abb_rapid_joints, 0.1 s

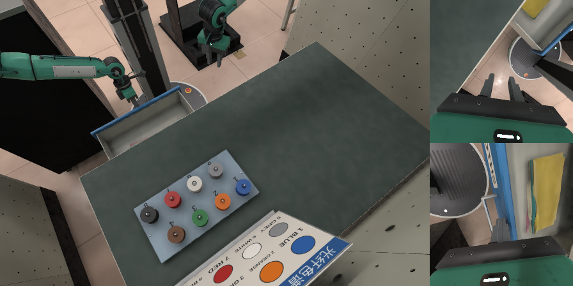R joints 5 42 -85 105 -9 -63 1, 214 -180 748, 29 1 -96, 96 0 29, 0. L joints 47 46 -94 122 44 -78 23, 346 167 934, 1 0 -100, -87 -50 0, 32. Torso joints 876. Base. Camera 911 -200 1610, -36 22 -91, 56 83 -2
T_ROB_R: MoveAbsJ [5.4,41.8,-84.8,105.2,-9.3,-62.6,0.6], vmax, fine, tool0;
T_ROB_R: g_MoveTo 0.0;
T_ROB_L: MoveAbsJ [46.7,45.6,-94.2,122.0,44.3,-77.9,22.7], vmax, fine, tool0;
T_ROB_L: g_MoveTo 32.4;
Set_torso [875.7];
Set_base [0.0,0.0,0.0];

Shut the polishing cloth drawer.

T_ROB_R: MoveAbsJ [6.5,41.0,-83.5,103.5,-11.9,-61.9,1.1], vmax, fine, tool0;
T_ROB_R: g_MoveTo 4.3;
Set_base [-0.1,-0.3,0.0];
